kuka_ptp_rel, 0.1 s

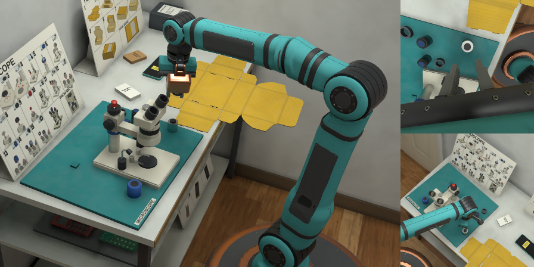R joints 30 -10 112 0 78 -135, 486 -244 161, 0 1 -100, -97 -26 0, 30. Camera 249 1182 1158, 8 -78 -62, -98 -18 10

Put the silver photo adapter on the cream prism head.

PTP_REL {A1 0.21, A2 0.43, A3 1.40, A4 0.20, A5 -1.78, A6 -1.21}
